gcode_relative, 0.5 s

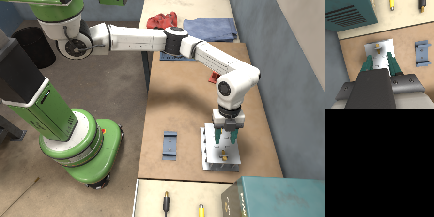R 889 -167 175, 12 -33 -94, -99 -14 -7, 44. Base. Camera 738 -501 823, -12 55 -83, 98 18 -3

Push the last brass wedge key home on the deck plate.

G91 G1 X-28.4 Y65.4 Z44.3 A3.0 B-4.9 C1.9 S49.9
